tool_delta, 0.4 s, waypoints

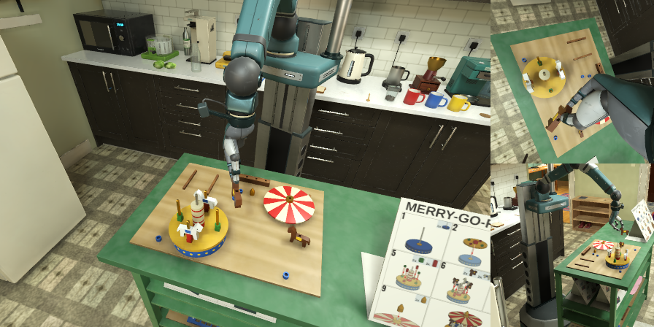R -5 402 475, 11 79 -61, -16 62 77, 7, tips 15 30 124, 16 59 126, 6 45 64. Base. Camera 1543, 3 60 80, 100 -5 0

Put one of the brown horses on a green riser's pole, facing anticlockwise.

R522536516500522529493t501514496i502487496m500499500
